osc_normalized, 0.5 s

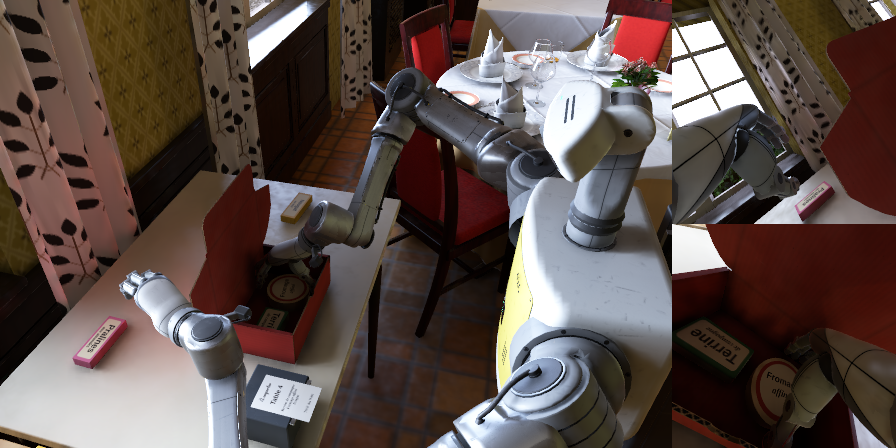R 600 -263 42, 0 0 -100, 100 -4 0, 104, tips 8 -17 129, 25 117 132, 7 117 133, -11 118 129. L 757 14 222, 60 -38 -71, -66 27 -70, 55, tips 13 -15 134, 25 -87 136, 7 -86 136, -11 -87 131. Camera 241 650 953, 20 -78 -60, -97 -24 -1

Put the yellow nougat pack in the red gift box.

[-0.113, -0.306, 0.494, 0.004, -0.004, -0.014, -1.00, 0.000, 0.006, 0.005, 0.000, 0.000, 0.000, 0.000, 0.000, 0.000, 0.000, 0.000, 0.000, 0.000, 0.000, 0.000, 0.000, 0.000, 0.000, -0.06, 0.000, 0.000, 0.000, 0.000, 0.000, 0.000, 0.000, 0.000, 0.000, 0.000, 0.000, 0.000]
